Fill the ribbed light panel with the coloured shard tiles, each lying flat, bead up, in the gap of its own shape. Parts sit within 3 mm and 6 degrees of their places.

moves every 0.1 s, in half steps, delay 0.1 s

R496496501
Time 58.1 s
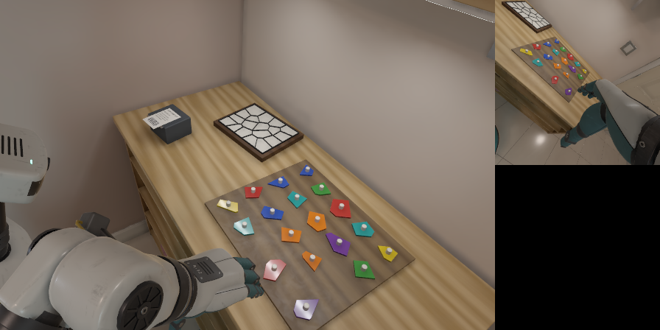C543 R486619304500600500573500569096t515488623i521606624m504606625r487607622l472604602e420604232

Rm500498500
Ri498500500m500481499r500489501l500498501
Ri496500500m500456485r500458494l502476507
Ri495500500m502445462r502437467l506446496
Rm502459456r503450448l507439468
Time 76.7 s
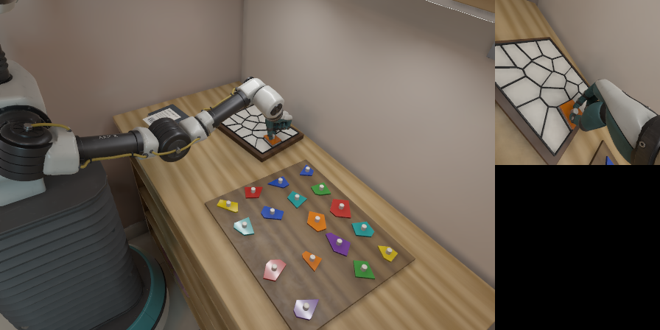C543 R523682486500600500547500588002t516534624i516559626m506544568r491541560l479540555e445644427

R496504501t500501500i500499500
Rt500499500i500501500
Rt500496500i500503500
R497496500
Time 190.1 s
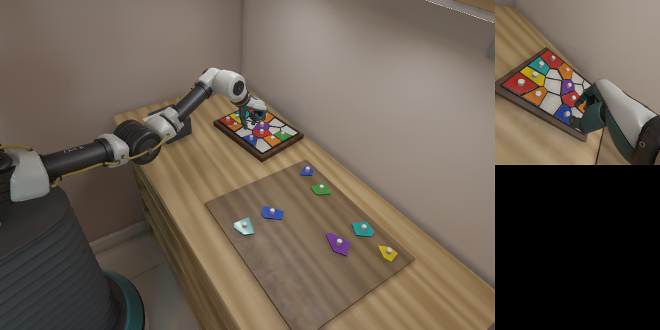C543 R502671487500600500573500568010t515529625i515564625m506544574r490540566l479539559e426640418

hold
hold
hold
hold
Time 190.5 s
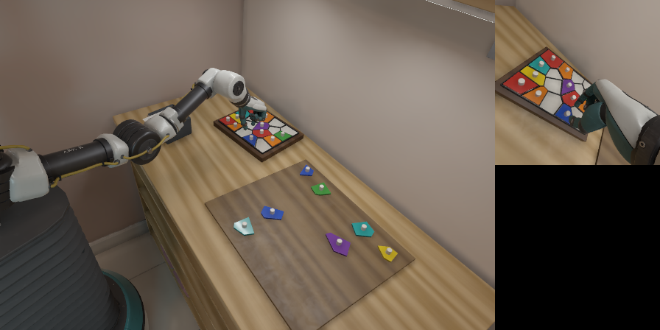C543 R502671487500600500573500568010t515529625i515564625m506544574r490540566l479539559e426640418

R505496478500494500500
R515496455500486500500
R527498425500480500500
R531496407501476502500
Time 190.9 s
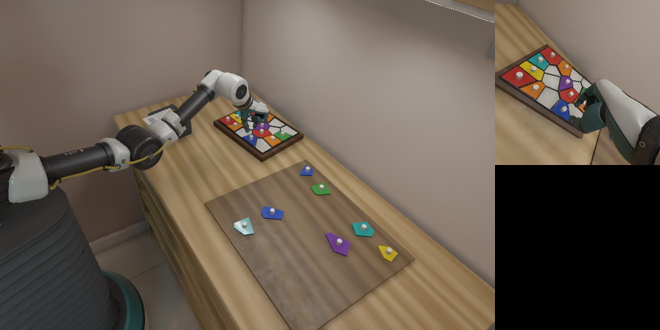C543 R505671479500600500568500574010t515529625i515564625m506544574r490540566l479539559e429644413

R532496388500476500500
R530494377500478500500
R524496369500486500500
R517496367
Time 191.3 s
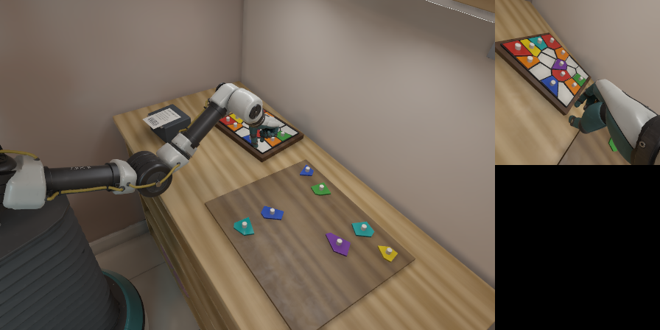C543 R511671456500600500557500582010t515529625i515564625m506544574r490540566l479539559e437655396

R509496366500508500500
R499496366498520501500
R489496366500534503500
R480496368500546503500
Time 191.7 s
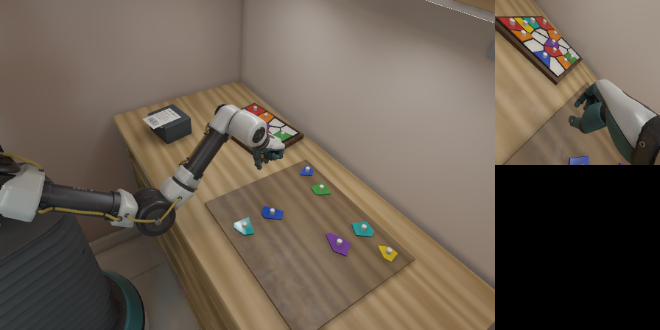C543 R512671434501600500563500578010t515529625i515564625m506544574r490540566l479539559e441662379

R473496371500556500500
R467498381500562500500
R462500390500566500500
R462504403500566500500
